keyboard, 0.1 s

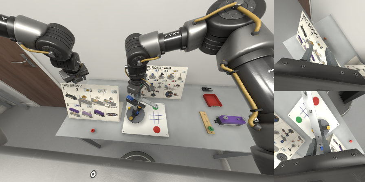R 6 429 319, 3 100 -1, -54 1 -84, 19. L -337 371 397, -32 86 39, 77 0 64, 41. Base. Head 5 50. Camera 727, 0 77 64, 100 0 0

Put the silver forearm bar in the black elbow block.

R> a1 f6 x18
